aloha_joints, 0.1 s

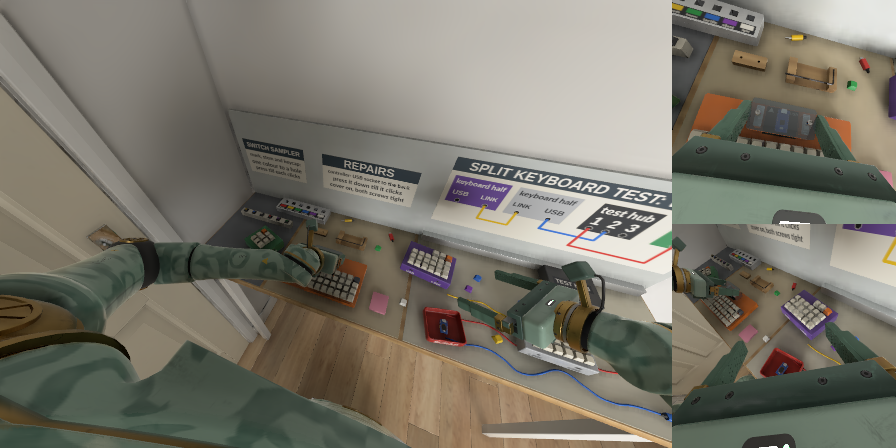R joints 14 59 -28 128 -130 50 -21, 423 -178 174, 51 64 -58, 78 -62 0, 110. L joints 41 46 -75 115 27 -81 -78, 471 193 51, 70 0 -71, 0 -100 0, 87. Torso joints 413. Base. Head 21 47. Camera 116 28 598, 64 24 -73, 36 -93 0
[0.716, 0.795, -1.313, 1.999, 0.464, -1.416, -1.367, 0.79, 0.236, 1.022, -0.481, 2.230, -2.273, 0.867, -0.370, 1.00, 0.413, 0.000, 0.000, 0.000, 0.363, 0.821]

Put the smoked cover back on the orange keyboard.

[0.712, 0.792, -1.317, 1.989, 0.453, -1.406, -1.367, 0.74, 0.236, 1.022, -0.481, 2.230, -2.274, 0.867, -0.370, 1.00, 0.413, 0.000, 0.000, 0.000, 0.362, 0.821]
